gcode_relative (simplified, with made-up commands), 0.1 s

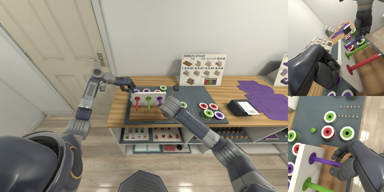R 521 7 130, 52 60 -61, 21 -78 -59, 21, tips 15 29 124, 24 65 125, 6 65 126, -10 40 66, -22 39 60. L 558 214 185, 16 -41 -90, -30 85 -44, 0, tips 21 -44 80, 17 -51 125, 6 -44 74, -10 -40 66, -22 -39 60. Base. Head 14 45. Camera 109 20 629, 68 17 -71, 25 -97 0

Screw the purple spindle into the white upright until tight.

T1 G91 G1 X0.0 Y0.0 Z0.0 A0.0 B0.0 C0.0 S10.3
T1 M100 (middle) 0.0 -1.0 0.1
